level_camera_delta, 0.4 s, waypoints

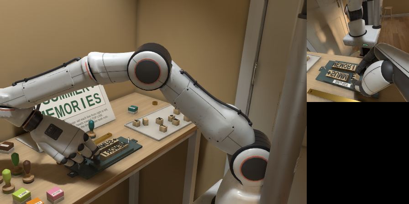R -176 527 883, 36 74 57, 80 7 -59, 9, tips 19 45 176, 22 89 177, 9 62 93, -14 60 84, -31 58 76. Base. Camera 571, 2 37 93, 100 -5 0

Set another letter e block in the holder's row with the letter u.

R500507500499500500491t500503499i500496499m500500499r500500500l500500500 B500500500
